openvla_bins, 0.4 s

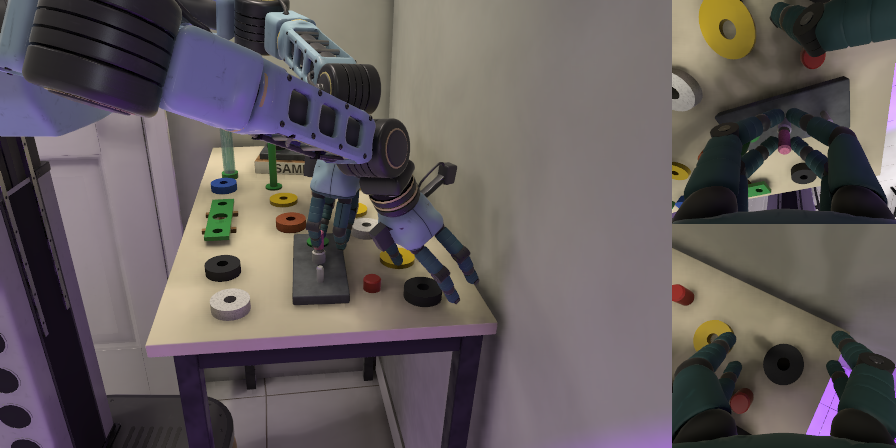R 134 59 737, 42 66 62, 54 37 -76, 100, tips 18 -58 131, 19 58 131, -19 58 131, -19 -58 131. L -7 20 788, -10 88 46, -24 42 -87, 1, tips 19 10 129, 19 -7 127, -19 -13 131, -19 14 131. Base. Camera 424, 0 -90 -44

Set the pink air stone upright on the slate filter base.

128 128 128 128 128 128 228 128 128 128 128 128 128 128 128 128 128 128 128 128 134 131 128 128 128 0 128 116 123 128 146 119 128 146 118 128 110 119 128 128 128
